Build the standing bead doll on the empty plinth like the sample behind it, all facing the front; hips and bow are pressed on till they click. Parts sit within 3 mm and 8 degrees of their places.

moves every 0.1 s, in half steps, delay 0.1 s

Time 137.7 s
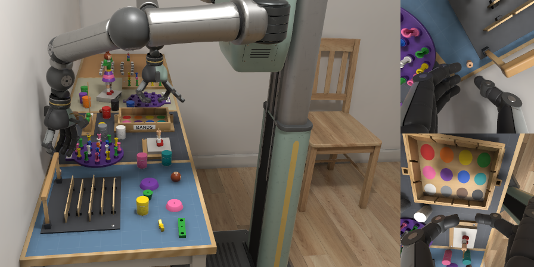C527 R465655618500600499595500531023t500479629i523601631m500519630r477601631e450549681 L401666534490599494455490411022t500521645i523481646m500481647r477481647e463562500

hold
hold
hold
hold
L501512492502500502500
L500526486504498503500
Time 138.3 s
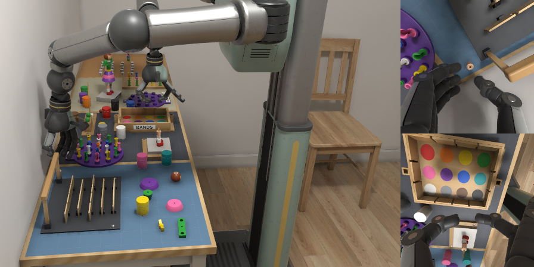C527 R465655618500600499595500531023t500479629i523601631m500519630r477601631e450549681 L401667533489599494455490411022t500521645i523481646m500481647r477481647e463563499

L500538486
L499542492
L502538498
L504526501
L502512500
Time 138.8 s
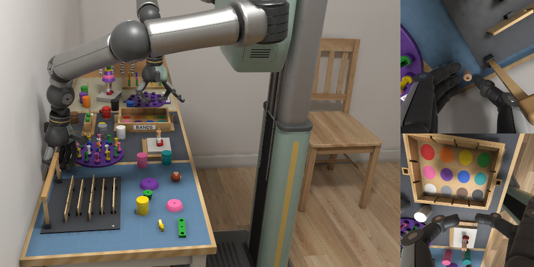C527 R465655618500600499595500531023t500479629i523601631m500519630r477601631e450549681 L401678531489599495456491411022t500521645i523481646m500481647r477481647e464569500

hold
hold
hold
L505498497t500497500i500503500m500503500r500504500
Lt500495500i500505500m500505500r500505500
Lr500505500
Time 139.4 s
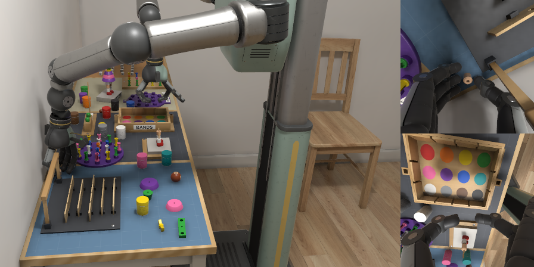C527 R465655618500600499595500531023t500479629i523601631m500519630r477601631e450549681 L401678531489599495456491411019t500519645i523483647m500483647r477483647e464569500

Lt500495500i500505500m500505500r500505500
Lt500495500i500504500m500504500
Lt500497499i500501499m500502499r500502499
Lt500495498i500502499m500503499r500502499
Lm500504498
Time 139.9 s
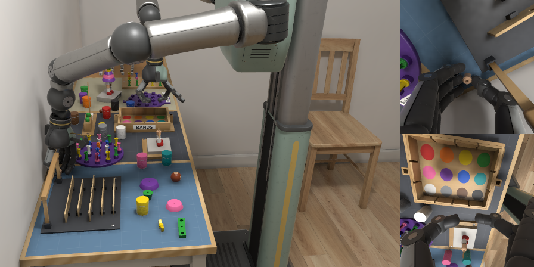C527 R465655618500600499595500531023t500479629i523601631m500519630r477601631e450549681 L401678531489599495456491411011t500515644i523488646m500485647r477489646e464569500

Lt500495498i500502499m500505498r500502499
Lm500506498
L502494500
L502478500i500501500r500501500
L502456498
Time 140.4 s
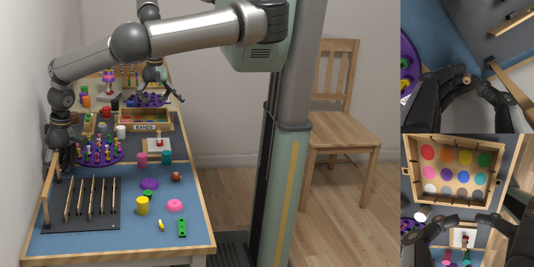C527 R465655618500600499595500531023t500479629i523601631m500519630r477601631e450549681 L401675531489599495456491411011t500514644i523490645m500486647r477490645e464568499

L502430498
L504414499
Re500500498 L510420503502504500500e504450484
L521436509502510500500
L545450524500524498500
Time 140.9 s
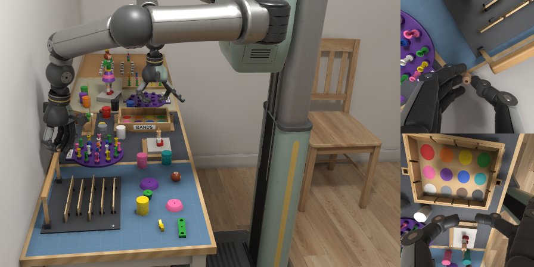C527 R465655618500600499595500531023t500479629i523601631m500519630r477601631e450549680 L404656532488599497451491413011t500514644i523490645m500486647r477491645e465556493

L571462542503540494500
L595472557503552492500
L608480563503558492500
L614488568503562492500e505480493
L614492568503564492500
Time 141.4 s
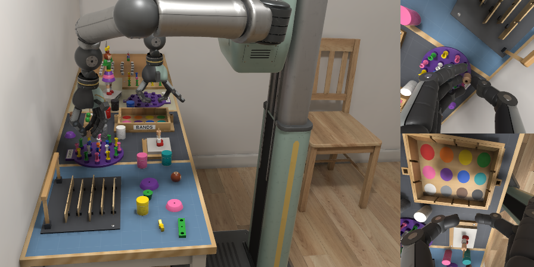C527 R465655617500600499595500531023t500479629i523601631m500519630r477601631e450549681 L431650549494600504414497450011t500514644i523490645m500486647r477491645e468549487

L614498568501562490500
L612502568499562490500
L612506570499562492500
L612510570497562492500
L601514560497554494500e476504569
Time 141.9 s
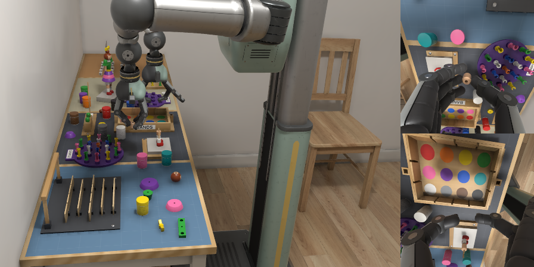C527 R465655618500600499595500531023t500479629i523601631m500519630r477601631e450549680 L462651568505600502400504506011t500514644i523490645m500486647r477491645e464549498

L586518552499546494500
L560520536499534496500
L535518521498520498500
L519512507500508498500
hold
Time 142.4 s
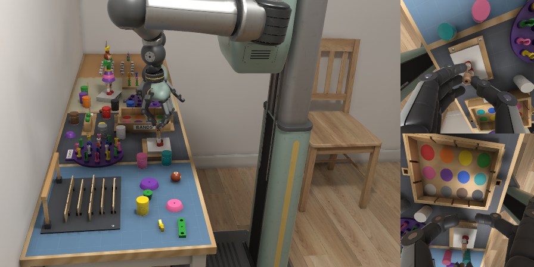C527 R465655618500600499595500531023t500479629i523601631m500519630r477601631e450549681 L473656575507600500404507528011t500514644i523490645m500486647r477491645e460552510

hold
L502498498500500500500
L502500500
L500504500
L500508500
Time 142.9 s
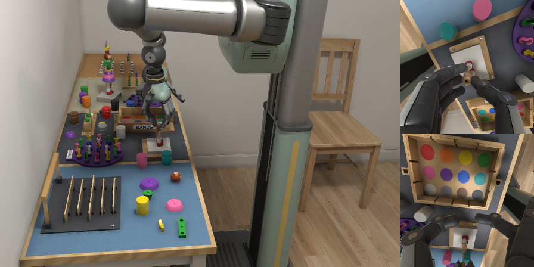C527 R465655618500600499595500531023t500479629i523601631m500519630r477601631e450549681 L473656575508600500404507528011t500514644i523490645m500486647r477491645e460552510

L500510500500500498500
L502510500
L502508498
L502508498
L502508498
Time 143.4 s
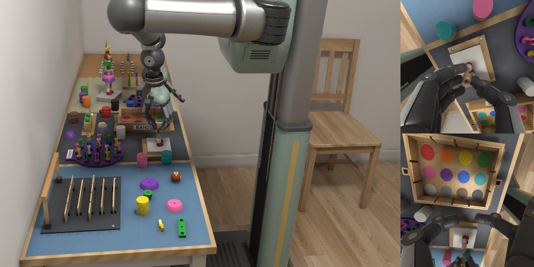C527 R465655618500600499595500531023t500479629i523601631m500519630r477601631e450549681 L473659575509600500404508528011t500514644i523490645m500486647r477491645e460554510

L502508500
L502508500
L502508498
L502508498
L502510498
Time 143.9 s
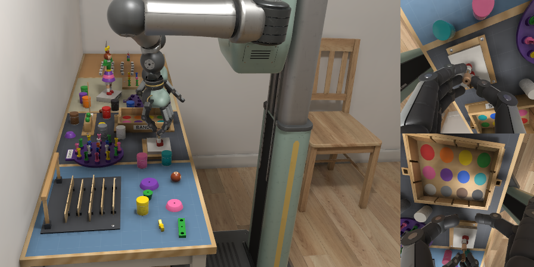C527 R465655618500600499595500531023t500479629i523601631m500519630r477601631e450549681 L473662575509600500404508528011t500514644i523490645m500486647r477491645e460556511

L502510498
L502508498
L502508500
L502508500
L502506498
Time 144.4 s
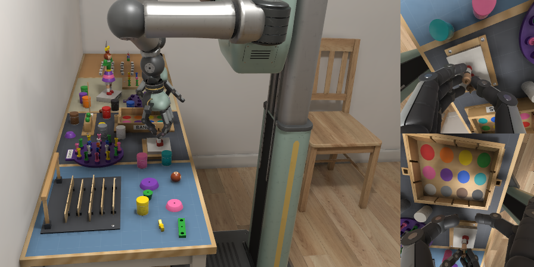C527 R465655618500600499595500531023t500479629i523601631m500519630r477601631e450549681 L473665575509600500404508528011t500514644i523490645m500486647r477491645e460558511

hold
L502500498t500497499m500507497
hold
hold
R486492502 Lt500498499m500504498
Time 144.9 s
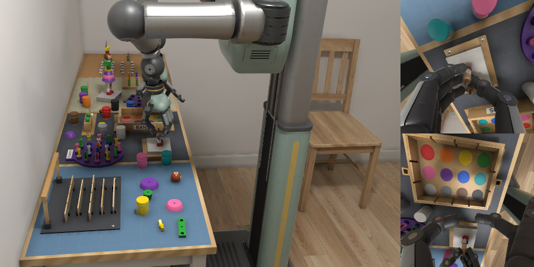C527 R464655618500600499595500531023t500479629i523601631m500519630r477601631e450549681 L473665575509600500404508528011t500514644i523490645m500486646r477491645e460559511

R465484507 Lt500499500m500501500
R440474514502500498500 Lt500501500m500499500
R421466517 Li500499500r500499500
R402460521501500496500 Lt500501500i500498500m500499500r500498500
R392460524 Lt500501500m500499500
